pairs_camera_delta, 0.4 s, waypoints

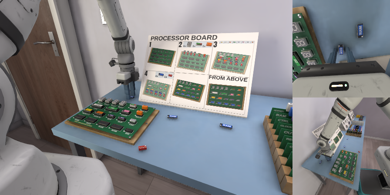R -73 -12 736, 7 90 44, 47 -41 78, 29. Base. Camera 324, -6 -90 -44

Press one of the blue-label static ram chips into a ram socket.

position x=+0 y=+0 z=+0 grip=-17
